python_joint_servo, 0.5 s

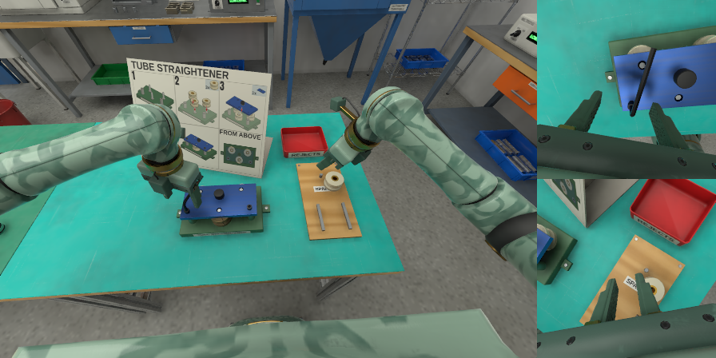R joints 44 39 -39 113 90 -109 -142, 490 -179 129, 29 28 -92, 71 -71 0, 26. L joints 70 42 -75 113 114 -123 90, 416 185 109, -4 7 -100, -36 -93 -5, 70. Torso joints 348. Base. Head -4 54. Camera 135 -5 555, 59 -4 -81, -7 -100 0
right.servo_j([0.769, 0.688, -0.672, 1.974, 1.579, -1.894, -2.472])
right.gripper.move(0.026)
left.servo_j([1.225, 0.724, -1.310, 1.969, 1.988, -2.142, 1.564])
left.gripper.move(0.070)
torso.move(0.348)
base.move(0.000, 0.000, 0.000)
head.move(-0.068, 0.943)

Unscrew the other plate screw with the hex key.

left.servo_j([1.215, 0.728, -1.312, 1.990, 2.015, -2.119, 1.572])
